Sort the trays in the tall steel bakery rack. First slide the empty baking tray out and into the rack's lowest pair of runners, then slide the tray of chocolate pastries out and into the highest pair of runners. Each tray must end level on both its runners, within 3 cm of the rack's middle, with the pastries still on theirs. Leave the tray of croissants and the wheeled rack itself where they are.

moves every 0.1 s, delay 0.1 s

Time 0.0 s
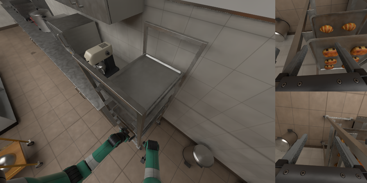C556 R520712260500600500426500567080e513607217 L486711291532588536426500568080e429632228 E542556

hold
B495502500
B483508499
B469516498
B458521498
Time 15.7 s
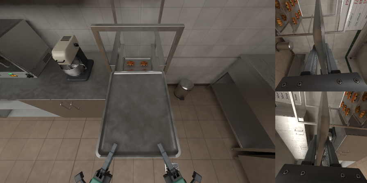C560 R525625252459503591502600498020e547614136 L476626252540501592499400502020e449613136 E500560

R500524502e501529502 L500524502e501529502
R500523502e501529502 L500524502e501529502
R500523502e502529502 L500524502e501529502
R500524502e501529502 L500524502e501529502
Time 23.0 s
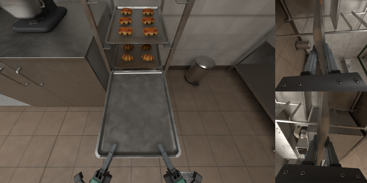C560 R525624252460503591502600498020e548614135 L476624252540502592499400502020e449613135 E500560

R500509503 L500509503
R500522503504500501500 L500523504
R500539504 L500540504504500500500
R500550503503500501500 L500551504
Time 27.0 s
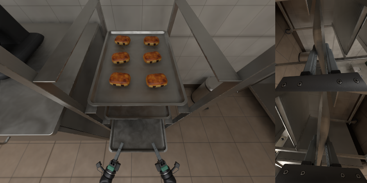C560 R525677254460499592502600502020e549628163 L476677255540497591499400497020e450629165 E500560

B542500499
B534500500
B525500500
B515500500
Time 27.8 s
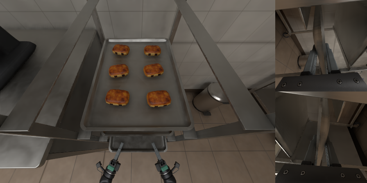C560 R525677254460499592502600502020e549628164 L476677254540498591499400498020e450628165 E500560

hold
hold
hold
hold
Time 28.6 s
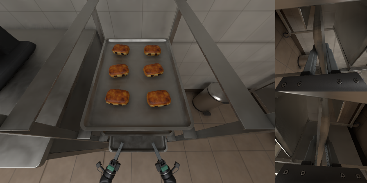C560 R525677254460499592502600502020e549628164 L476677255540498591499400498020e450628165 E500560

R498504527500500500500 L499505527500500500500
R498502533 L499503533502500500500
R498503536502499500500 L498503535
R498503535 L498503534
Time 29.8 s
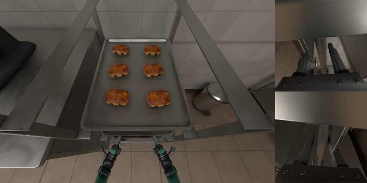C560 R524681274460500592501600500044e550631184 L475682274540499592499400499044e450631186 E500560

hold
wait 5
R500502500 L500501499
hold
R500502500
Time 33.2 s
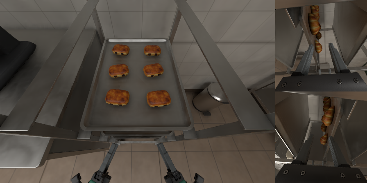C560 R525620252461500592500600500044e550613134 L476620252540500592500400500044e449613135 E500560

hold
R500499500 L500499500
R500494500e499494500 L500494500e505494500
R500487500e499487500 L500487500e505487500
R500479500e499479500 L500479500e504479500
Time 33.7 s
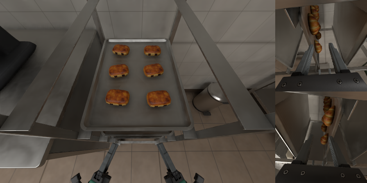C560 R525620252461500592500600500044e550613134 L476620252540500592500400500044e450613135 E500560

R500472500e500475500 L501472500e501475500
R500467500e500473500 L500467500e500473500
R500469500e500473500 L500469500e500473500
R500471500e500474500 L500472500e500474500
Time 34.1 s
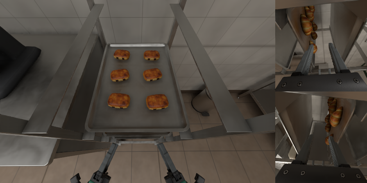C560 R525618252461500592500600500044e550613134 L476618252540500592500400500044e450613135 E500560

R500475500e500475500 L500475500e500475501
R500475500e500475500 L500475500e500475500
R500475500e500475500 L500474500e500475500
R500476500e500475500 L500475500e500475501
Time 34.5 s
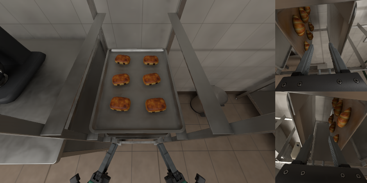C560 R525618252461500592500600500044e550613134 L476618252540500592500400500044e450613135 E500560

R500475500e500475501 L500475500e500475501
R500476501e500475501 L501476500e500475501
R500475501e500474501 L500475500e500474501
R500474500e500473500 L500474500e500474501
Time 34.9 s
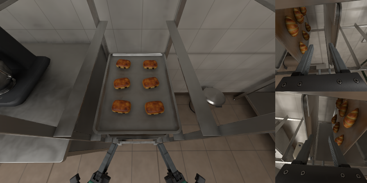C560 R525618252461500592500600500044e550613134 L476619252540500592500400500044e450613135 E500560

R500474500e500473500 L500474500500500500500e501474501
R500475500e500474500 L500476500e501474501
R500480500e500474501 L500480500e500475501
R500487500e501481501 L500487501e500482501
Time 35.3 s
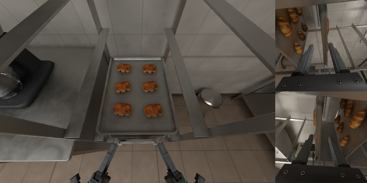C560 R525619252461500592500600500044e550613134 L476619252540500592500400500044e450613135 E500560

hold
hold
hold
R500499509 L500499508
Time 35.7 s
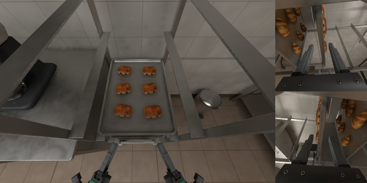C560 R525620252461500592500600500044e550613135 L476620252540500592500400500044e450613135 E500560

R500499519 L500499518
R499499531 L500499530
R499500537 L500499537
R499500539500499500500 L500500539
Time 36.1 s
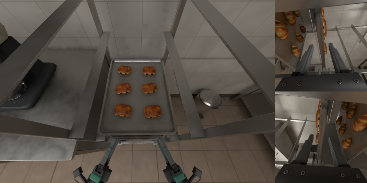C560 R525620260461500592500600500044e550619142 L476620260540500592500400500044e450619143 E500560

R500500538 L499500538
R501500534 L499500534
R501500528 L499500527
R500500517 L500500516
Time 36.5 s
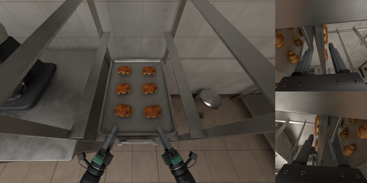C560 R525620272460500592500600500044e550625155 L476620272540500592500400500044e450625155 E500560

L500500507
hold
R500501499500500500460 L500500500500500500460
R500500500500500500460 L500500500500500500460
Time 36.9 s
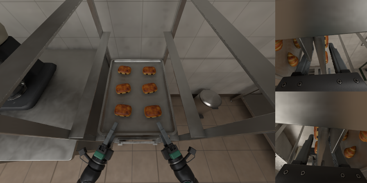C560 R524620274460500592500600500044e550626157 L476620274540500592500400500044e450626157 E500560

R500500500500500500460 L500500500500500500460
R500500500500500500469 L500500500500500500469
hold
hold
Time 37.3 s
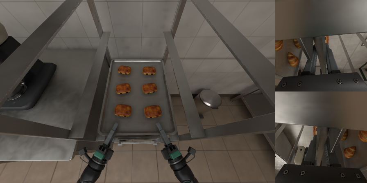C560 R524621274460501592500600499020e550626157 L476620274540500592500400500020e450626157 E500560

hold
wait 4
R501496492502500500500 L500497492501500500500
R501494484 L500495484502500500500
R501492476503500500500 L500493476503500500500
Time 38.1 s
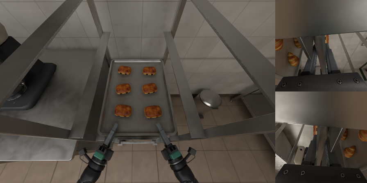C560 R525620272460501592500600499020e550625155 L476620272540501592500400501020e450625155 E500560

R500492472504500500500 L499493472
R500492469 L499493468504500500500
R501492465505500500500 L500493465
R501493463 L500494462505499500500
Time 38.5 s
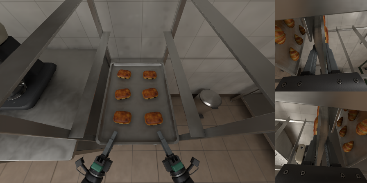C560 R524620262459500591501600500020e549620144 L476619262540500591500400500020e450619144 E500560

R501493466505500501500 L500494465
R501494478 L500495477
R501494490 L500495490503500500500
R501493500
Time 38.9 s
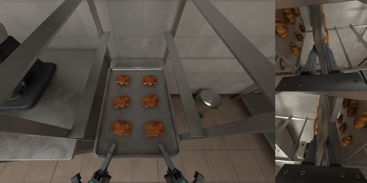C560 R525619252459500591501600500020e546613135 L476619251540499592500400499020e448612135 E500560

hold
L500494504
hold
hold
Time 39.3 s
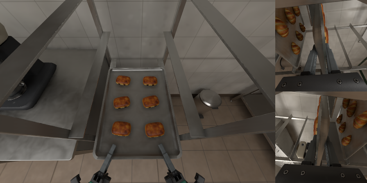C560 R525619252459500591501600500020e547613135 L476619251540499592500400499020e449612134 E500560

hold
L500495503505500500500 B495500500
L500495503506500500500 B487500500
B478500500
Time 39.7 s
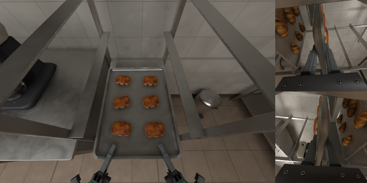C560 R524619252459499591501600502020e547613135 L476619252540498592500400498020e448612134 E500560

B468500500
B459500500
B451500500
B444499500
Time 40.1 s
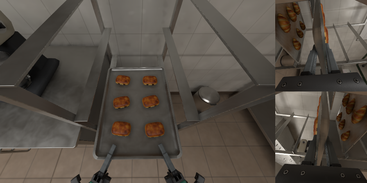C560 R525619252459499591501600502020e546613135 L476619252540498592500400498020e448612134 E500560

B438499500
B433500500
B429500501
B425500501
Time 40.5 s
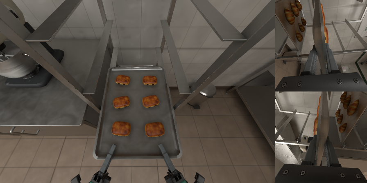C560 R525619252459499591501600502020e546613135 L476619251540498592500400498020e448612134 E500560

B424499500
B424500500
B425500500
B427500500
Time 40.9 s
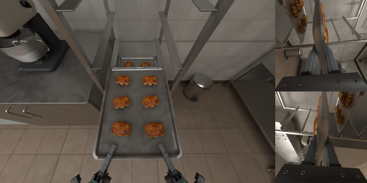C560 R525619252459499591501600501020e546613135 L476619251540498592500400498020e448612134 E500560

B431499500
B436499500
B441500500
B448500500
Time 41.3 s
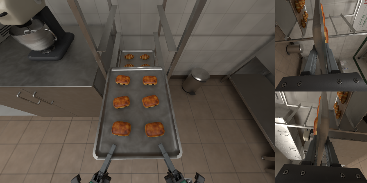C560 R525619252459499591501600501020e546613135 L476619251540498592500400498020e448612134 E500560

B455500500
B464500500
B473500500
B483500501
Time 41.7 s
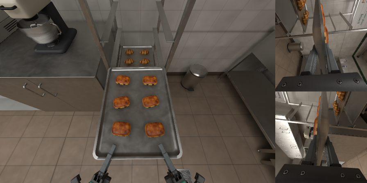C560 R525619252459499591501600501020e547613135 L476619251540498592500400498020e448612135 E500560

B492500501
hold
hold
hold
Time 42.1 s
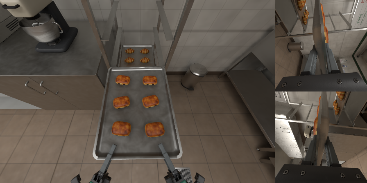C560 R525619252459499591501600501020e547613135 L476619251540498592500400498020e448612134 E500560

hold
hold
hold
R500499501500500500500 L500499501502500500500
R500498501 L500498501
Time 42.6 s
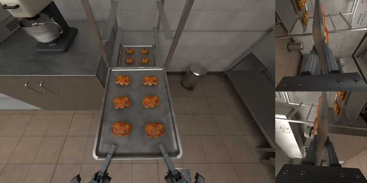C560 R525619252459499591501600501020e547613135 L476619251540498592500400498020e447612134 E500560

R500494501e500496500 L500494501e501496500
R500487502e504492501 L500486503e505494503
R501482504e504488501 L501481505e506490504
R501479503e504484501 L501478505e505486503
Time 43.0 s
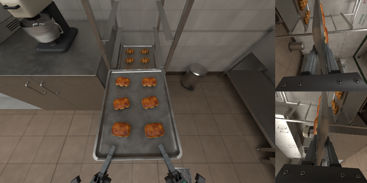C560 R524619251459502591502600499020e546612135 L476620251539499592500400499020e446611134 E500560

R500475502e504481501 L500474504e505482503
R500471502e504477501 L500470504e506479503
R501467503e504475501 L500466504e506477503
R501464503e504475501 L500463504e505476503
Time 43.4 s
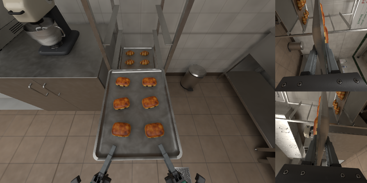C560 R525619251459502591502600498020e546611134 L476620250539500592500400500020e446610134 E500560

R500464503e504475501 L500463504e505476503
R500466503e504475501 L500465504e505477503
R501468503e504475502 L501467505e505477504
R501468503e504475502 L501466505e504477504
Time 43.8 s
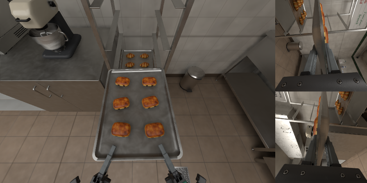C560 R524618251459502591502600498020e546611134 L476619250539500592500400500020e447610133 E500560

R501468503e504475501 L500467504e504476503
R500469503e504475502 L500468504e504476503
R500469503e504475502 L500467504e504476503
R501468503e504474501 L501467505e504476503
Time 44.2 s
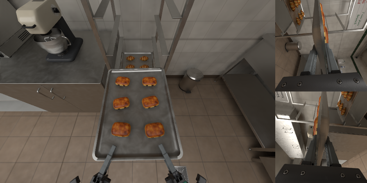C560 R524618251459502591502600498020e546611135 L476619250539500592500400500020e447610133 E500560

R501467503e503474501 L501466504e504476503
R501468503e503474501 L501467504e504476503
R500467503e504474502 L500466504e504476503
R501468503e504474501 L500467504e504476503
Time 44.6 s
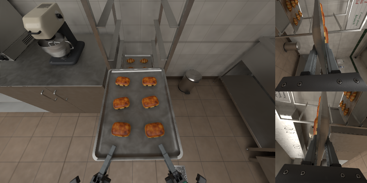C560 R524618251459502591502600498020e546612135 L476619251539500592500400500020e446610133 E500560

R501469502e504474501 L501467504e504476503
R501468502e503474501 L501466504e504476503
R501468503e504474501 L501467504e504476503
R500468503e504474502 L500467504e504476503
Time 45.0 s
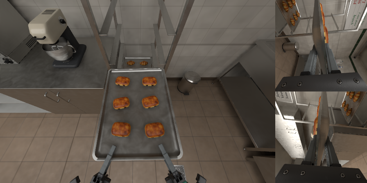C560 R525618251459502591502600498020e546611134 L476619250539500592500400500020e447610133 E500560

R500468503e504475502 L500467504e504476503
R501468503e504475501 L500467504e504476503
R501469503e503475501 L501467504e504477503
R501470503e503475501 L501468504e504477504
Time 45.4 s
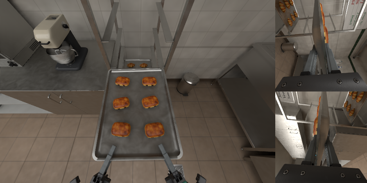C560 R524618251459502591502600498020e546611134 L476619250539500592500400500020e446610133 E500560

R501469503e504475501 L501467504e504477504
R501469503e504475501 L501468504e504477503
R501468502e504475501 L501467504e505477503
R501469503e504475501 L501468504e505477503
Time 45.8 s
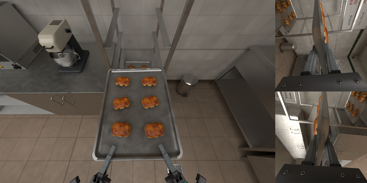C560 R524618251459502591502600498020e546612134 L476619250539500592500400500020e446610133 E500560

R501469503e504475501 L501467504e505477503
R500469503e503475502 L500467504e504476503
R500469502e503474501 L500467504e504476503
R501467502e503474501 L501467504e504476503
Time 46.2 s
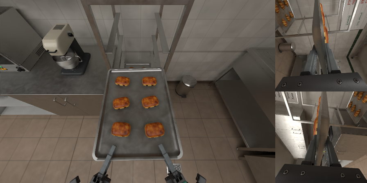C560 R524618251459502591502600498020e546612134 L476619251539500592500400500020e446610133 E500560

R501469502e503474501 L501468504e504476503
R500469503e503474502 L500468504e504476503
R500468503e504474502 L500467504e504475503
R500468503e504474502 L500466504e504475503
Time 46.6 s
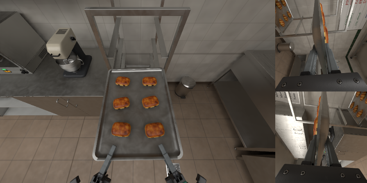C560 R524618251459502591502600498020e546611134 L476619251539500592500400500020e447610133 E500560

R501467502e503474501 L501466504e504476503
R501468502e503475501 L501466504e504476503
R501469503e503475501 L501468504e504477503
R500472503e504475502 L500470504e504477504
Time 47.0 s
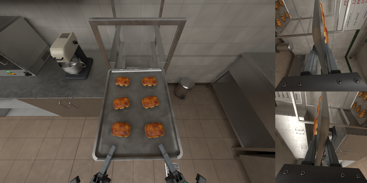C560 R525618251459502591502600498020e546611134 L476619250539500592500400500020e446610133 E500560

R500476503e504476502 L500475504e504478504
R501480502e503481502 L500479504e505483504
R501485502e503488501 L501484503e505489503
R500489502e503495501 L500488503e505496503
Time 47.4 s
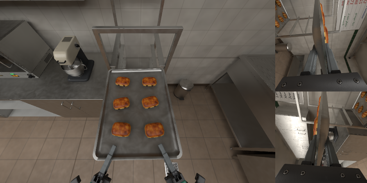C560 R525620251459502591502600499020e546612135 L476620251539500592500400500020e446611134 E500560

hold
hold
hold
R501490502504501501500 L501489504506501500500
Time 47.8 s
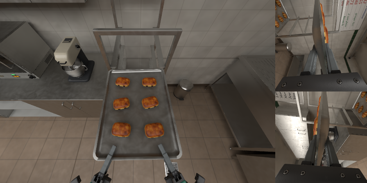C560 R524620251459502591502600498020e546613135 L476620250539500592500400500020e446611133 E500560

R501486502506501501500 L501485504507501500500
R502483501507502501500 L502482505508502500500
R501484501 L501482505
R501488501 L501487504506501500500
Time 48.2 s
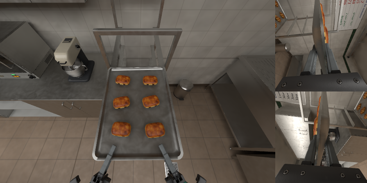C560 R525617251460499592502600502020e548612134 L476617251541497591500400497020e449612134 E500560

hold
R499493503504500501500
hold
hold
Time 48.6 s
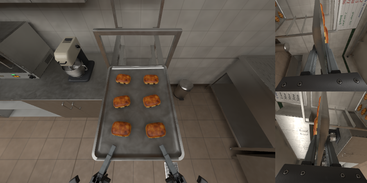C560 R525616251460499592502600502020e549612133 L476616251541496591500400496020e449612134 E500560

R500495503
hold
hold
B501500500
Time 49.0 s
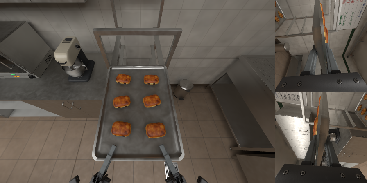C560 R525616251460499592502600502020e549612133 L476616251541496591500400496020e449612134 E500560

B508500500
B521500500
B537500500
B551500500
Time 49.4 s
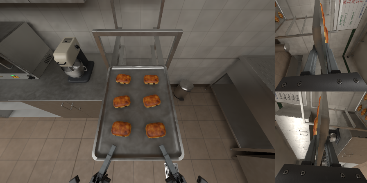C560 R525616251461499592502600502020e549612133 L476616251541497591500400497020e449612134 E500560

B560500499
B563500499
B562500500
B557500500
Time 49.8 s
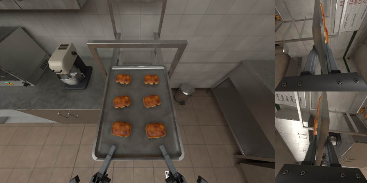C560 R525616251461499592502600502020e549612133 L476616251541496591500400496020e449612134 E500560

B548500500
L500494503 B535500500
B518500500
hold
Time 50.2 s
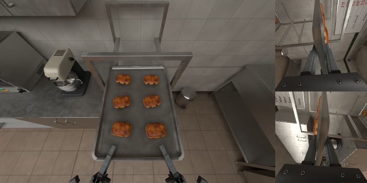C560 R525616251460499592502600502020e549612133 L476616251541496591500400496020e449612134 E500560

hold
hold
hold
hold
